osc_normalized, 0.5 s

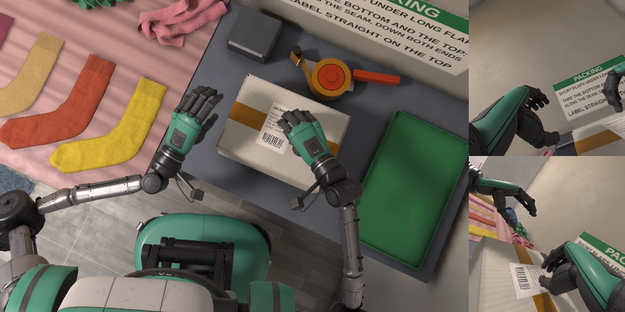R 470 -231 168, 45 33 -83, 69 46 56, 12, tips 15 33 124, 21 60 125, 4 60 125, -12 61 122, -27 63 109. L 496 -61 219, 72 -52 -45, -48 9 -87, 60, tips 15 -9 124, 21 -84 125, 4 -84 125, -13 -85 122, -27 -87 110. Base. Camera 269 -131 1199, 12 2 -99, 8 -100 -1

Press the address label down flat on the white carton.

[0.227, -0.082, -0.084, 0.002, -0.007, -0.010, 0.74, 0.000, 0.000, 0.000, 0.000, 0.000, 0.000, 0.000, 0.000, 0.000, 0.000, 0.000, 0.000, 0.000, 0.000, 0.000, 0.000, 0.000, 0.000, 0.000, 0.000, 0.000, -0.24, 0.000, 0.000, 0.000, 0.000, 0.000, 0.000, 0.000, 0.000, 0.000, 0.000, 0.000, 0.000, 0.000, 0.000, 0.000, 0.000, 0.000, 0.000]
